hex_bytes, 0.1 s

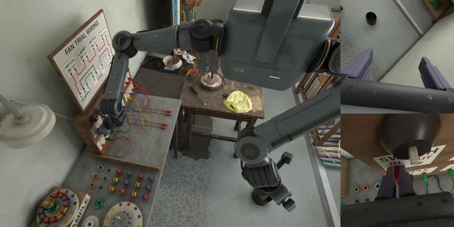R -415 825 591, -68 72 16, 23 0 97, 12. L 323 653 205, 52 85 2, 39 -22 -89, 94. Camera 1040, -3 76 65, 100 4 0

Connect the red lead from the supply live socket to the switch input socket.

7F38037FD8008067EFB588028018028008007FF000
